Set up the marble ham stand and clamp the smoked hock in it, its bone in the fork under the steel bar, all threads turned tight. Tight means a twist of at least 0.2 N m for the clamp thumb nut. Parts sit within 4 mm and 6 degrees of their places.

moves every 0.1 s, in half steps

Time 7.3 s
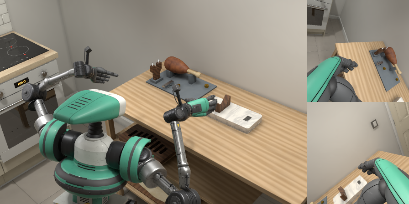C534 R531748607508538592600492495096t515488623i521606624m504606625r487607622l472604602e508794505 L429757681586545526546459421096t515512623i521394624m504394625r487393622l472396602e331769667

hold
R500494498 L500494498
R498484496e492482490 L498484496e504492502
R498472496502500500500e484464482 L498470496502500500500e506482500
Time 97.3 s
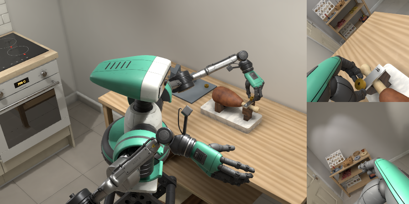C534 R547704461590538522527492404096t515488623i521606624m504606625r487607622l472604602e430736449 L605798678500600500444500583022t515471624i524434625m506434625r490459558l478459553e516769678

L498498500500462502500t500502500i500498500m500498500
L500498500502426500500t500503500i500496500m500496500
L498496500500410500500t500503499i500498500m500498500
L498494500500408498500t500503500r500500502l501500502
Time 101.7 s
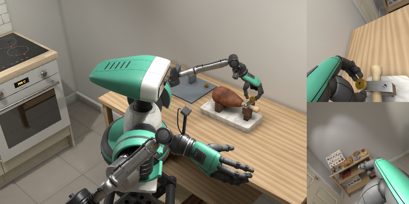C534 R546704461590538522527492404096t515488623i521606624m504606625r487607622l472604602e430736449 L604798678500600501401499515028t515475624i524432625m506431625r491461560l478460554e499766687

L502500498498404500500i499499500
L502502500498404500500r500500502l500500502
L502502500500404500500r500500502
L500502500500404500500r500500502l500500502
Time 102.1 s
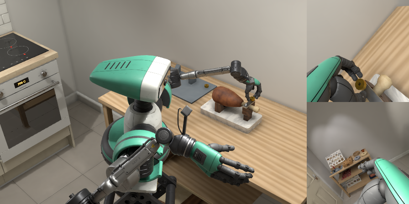C534 R546704461590538522527492404096t515488623i521606624m504606625r487607622l472604602e430736449 L605798678500600500416500446030t515476624i524431625m506430625r490460564l478460557e503769685

L500502500500404500500r500500502
L500502500500410500500l501500501
L500502498500444502500r500500501l501500501
hold
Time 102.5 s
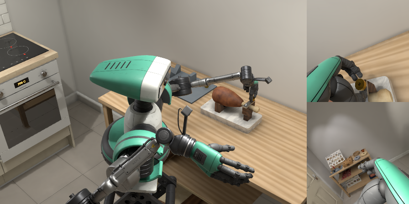C534 R547704460590538522527492404096t515488623i521606624m504606625r487607622l472604602e430736449 L605798678501600500460500408030t515476624i523431625m506430625r490460566l479460558e515775676

L498500500500496502500l500501501
hold
hold
Lt500498500i500502500m500502500
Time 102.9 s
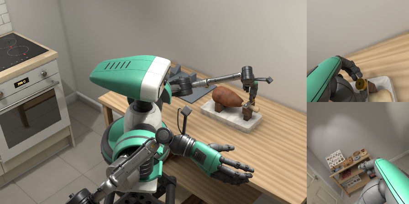C534 R546704461590538522527492404096t515488623i521606624m504606625r487607622l472604602e430736449 L605798678500600500462500407030t515476624i523431625m506430625r490460566l478461559e516775676

L502500498500498500500t500496500i500504500m500504500
Lm500504500
L500500500500500500500t500496500i500504500m500504500
L498500500500514500500t500497500i500504500m500504500
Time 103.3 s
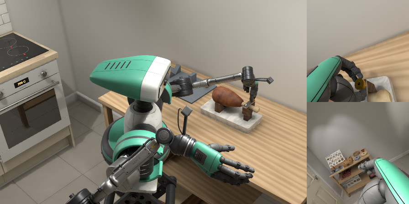C534 R547704461590538522527492404096t515488623i521606624m504606625r487607622l472604602e430736449 L605798677500600500463500407023t515472624i524434625m506434625r490460566l478461559e516775675

L498500500500534500500t501490498i499504499m500505499r500500499
L500500500500566502500t502475491i498512496m500511495r500500497l501499498
L500500500500592502500t503466484i498517493m499516492
L500498500500604500500t502470487i498515494m499514493r500500497l501500497
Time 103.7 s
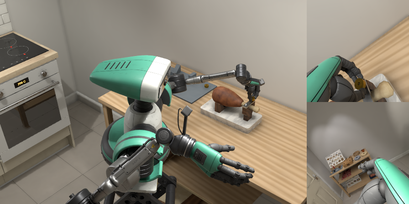C534 R547704460590538522527492404096t515488623i521606624m504606625r487607622l472604602e430736449 L605799678499600500432500426018t516469624i523436625m506436625r490460564l479461558e506772682

L500498500498608498500t502472489i498516495m500514494r500500497l500500498
L500496500498606498500t502474490i498515496r500500497l500500498
L500496500498602500500t501477491i498513496m500512495r500500497l500500498
L502498500500602500500t501480493i498511497m499510496r500500497l501499498
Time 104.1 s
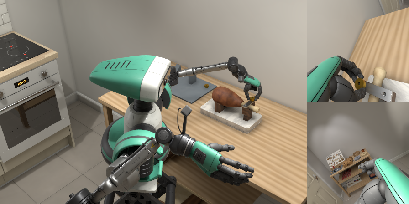C534 R546704461590538522527492404096t515488623i521606624m504606625r487607622l472604602e430736449 L604799678499600500400499506018t516469624i524436625m506436625r490460560l479460555e499766688

L502498500500602498500t500484495i498508497m500508497l500499498
L500500502500602500500t500487496i499507498m500506498r500499498l500499498
L500500500500602500500t500489497i499506498m500505498
L500498498498574498500t500495499i500502500m500502499
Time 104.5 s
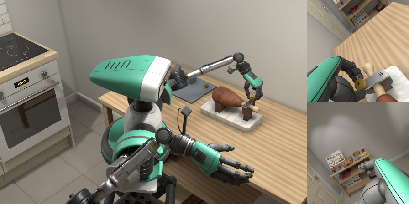C534 R546704461590538522527492404096t515488623i521606624m504606625r487607622l472604602e430736449 L605798678499600500432499573019t516470624i524436625m506436625r490459558l479459553e512769681

L500498496500532500500t500499500i500499500m499500500r500501501l500500501
L498498498502508500500t500500499i500499500m500499500
L498498500500500500500t500501500i500498500m500498500
L500498502500468500500t500501500i500497500m500497500
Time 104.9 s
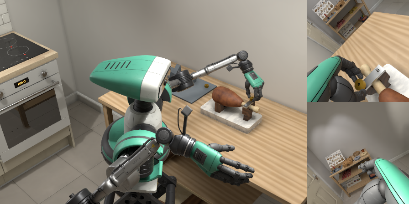C534 R546704461590538522527492404096t515488623i521606624m504606625r487607622l472604602e430736449 L605798678500600500444500583023t515472624i524434625m505434625r491460559l478459553e516768679

L502498502502430500500t500503500i500496500m500496500
L498496500502410500500m500498500
L498494498500406498500t500503500r500500502l501501502
L500496498498406498500m501500500l501502503
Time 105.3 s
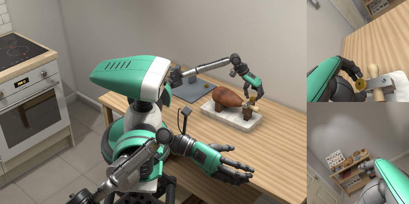C534 R546704461590538522527492404096t515488623i521606624m504606625r487607622l472604602e430736449 L604798678500600501406499535029t515475624i524431625m505431625r491460559l479460554e501767686

L500498496498406500500r500499504
L502500498498406500500r500499504l500501503
L502500500500406498500m500499500
L502500500500404498500l500500502
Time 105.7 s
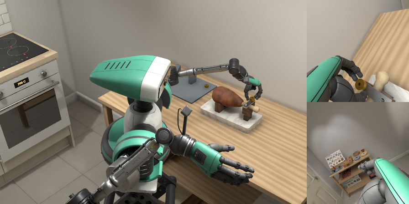C534 R546704460590538522527492404096t515488623i521606624m504606625r487607622l472604602e430736449 L605798678500600500406500466030t515476624i524431625m506431625r491460564l479461558e500766687

L500502500500404500500r499500502
L500504500500404502500l500500501
L500504500500406502500
L500502498500436500500l500500501
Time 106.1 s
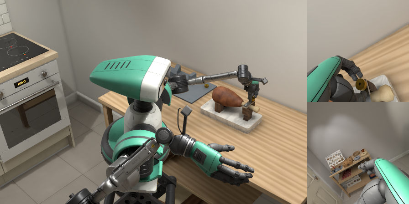C534 R546704461590538522527492404096t515488623i521606624m504606625r487607622l472604602e430736449 L605798678501600500451500413031t515476624i524431625m506430625r490460566l479461559e512774678

L500500496
L498500498500496502500
hold
Lt500499500i500502500m500501500
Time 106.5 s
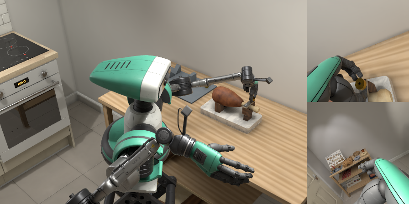C534 R546704461590538522527492404096t515488623i521606624m504606625r487607622l472604602e430736449 L605798677501600500461501408031t515476624i524431625m506430625r490460566l478461560e515775676

Lt500495500i500505500m500505500
L502500500500498500500i500505500
L500500500500496500500t500496500i500505500m500505500
Lt500497499i500502499m500501499
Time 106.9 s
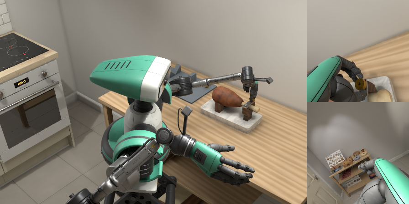C534 R547704461590538522527492404096t515488623i521606624m504606625r487607622l472604602e430736449 L605798678500600500462501407022t515472624i524435626m506435625r490460566l478461560e516775676

L500500500500512500500t501483495i498509497m500508497r500500498l501499498
L500500500500530500500t503470488i497515495m499514494r500500497
L500498500500558500500t503468486i497516494m499515493l501500497
L500498500500588502500t503469487i498517494r500500497l501500497e435466549
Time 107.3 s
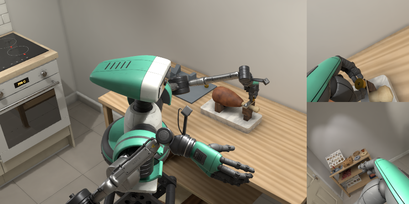C534 R547704460590538522527492404096t515488623i521606624m504606625r487607622l472604602e430736449 L605798677500600500442500419018t516469623i523436625m505437624r490460563l479461557e510773680

L498498500500602502500t503471488m500514494r500500497
L498498500498606500500t502474490i498515495m500512495r500500497l500500498
L500498500498606500500t502476491i498514496m501511496r500500497l500500498
L502498500498604498500t501479493i498512497m501510497l500500498
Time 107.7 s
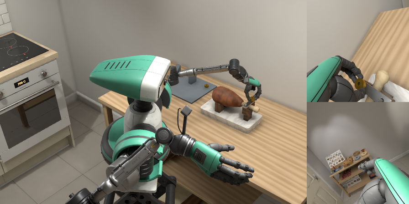C534 R546704461590538522527492404096t515488623i521606624m504606625r487607622l472604602e430736449 L604799678499600500401499484018t515469624i524436625m505436624r490460560l479461554e499765688

L500498500498602498500t501482494i499511497m500508497r500499497l500499498
L500498500500600500500t501484495i499509497m500508497l500499498
L500500502500602500500t501487496i499507497m500506497
L500500500500604500500t501489497i498506498m500505498r500499499
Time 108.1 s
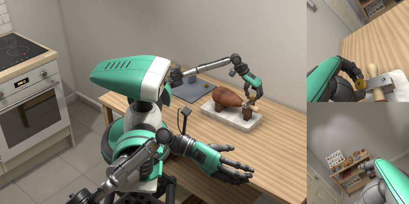C534 R546704461590538522527492404096t515488623i521606624m504606625r487607622l472604602e430736449 L604798678499600500412499548019t515470624i524437625m506436625r490459557l478460552e506768684

L500500498500580500500t500494498i499503499m500502499
L500498498500538500500t500499500i500500501m499500500r500500501l500500501
L498498498500512500500t500501500i501499500m500499500r500501501
Lt500501500i500498500m500498500
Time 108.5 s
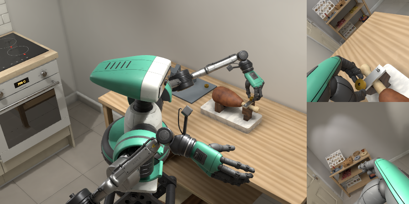C534 R547704461590538522527492404096t515488623i521606624m504606625r487607622l472604602e430736449 L605798678500600499444500583022t515472624i524435626m506435625r490459558l478459552e516767679

L500500500502476500500t500501500i500498500m500498500
L500498502502436500500t500502500i500496500m500497500
L498496502500412500500t500503500m500497500
L498494500500406498500i500497500r500500501l500501501
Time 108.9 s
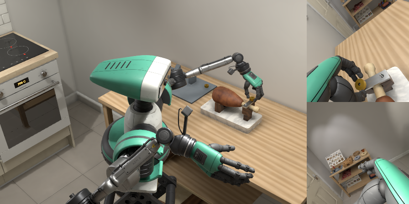C534 R547704461590538522527492404096t515488623i521606624m504606625r487607622l472604602e430736449 L605798678499600500421499562026t515474624i524432625m506432625r490459558l478459553e505768685

L500494498500404498500r500501503l501502503
L502498496500404498500r500500506
L502500496498404500500l501501503
L502500498498404500500
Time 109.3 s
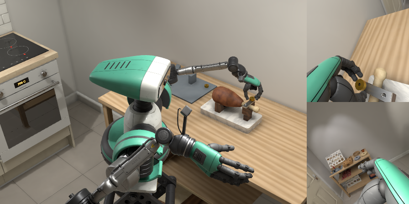C534 R546704460590538522527492404096t515488623i521606624m504606625r487607622l472604602e430736449 L604798677499600500401499486030t515476624i524430625m506431625r490460563l479462556e498763689

L502500502500404500500r500500502l500500502
L500502502500404500500r500500502
L500504500500404500500l500500502
L500504498500404500500
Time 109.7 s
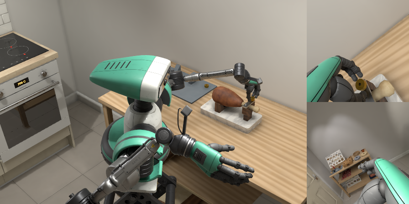C534 R546704461590538522527492404096t515488623i521606624m504606625r487607622l472604602e430736449 L605798678501600500435500424030t515476624i524430625m506431625r490460566l479462558e508771682

L500502496500428502500l500499501
L500500496500466502500
hold
hold
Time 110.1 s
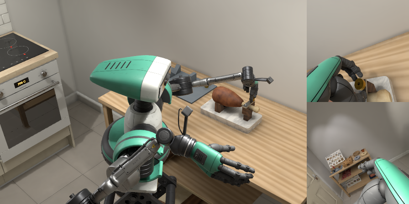C534 R547704460590538522527492404096t515488623i521606624m504606625r487607622l472604602e430736449 L605798677501600500463500407030t515476624i524430625m506431625r490460566l478461559e515774676

hold
Li499501500
L500500500t500495500i499505500m501504500
L500500502500498500500i500505500
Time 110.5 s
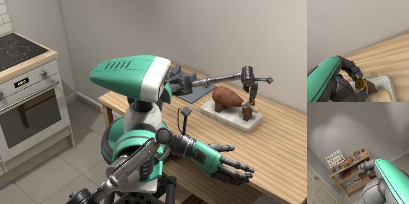C534 R547704461590538522527492404096t515488623i521606624m504606625r487607622l472604602e430736449 L605798677500600500463500407028t515475624i523432625m506432625r490460566l478461559e516774676

Li500505500m500504500
L500500500500500500500t500501500i500501500m499500500
L500500498500514500500t501486496i499507498m499506498r500500499l501500499
L500500498500534500500t503472490i498514495m500513495r500500497l501500497
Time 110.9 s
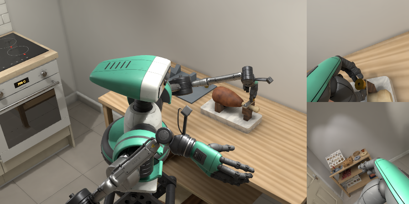C534 R547704461590538522527492404096t515488623i521606624m504606625r487607622l472604602e430736449 L605798678500600500460500408021t515471624i524435625m506435625r490460566l479461559e515774677

L498498500500566502500t504466485i498518493m500516492
L498498502500592500500t503469487i498517494m500515493r500500497l501500497e431460553
L500498500500606500500r500500497
L500496500500608500500t503473489i497515495m499514495l500500498
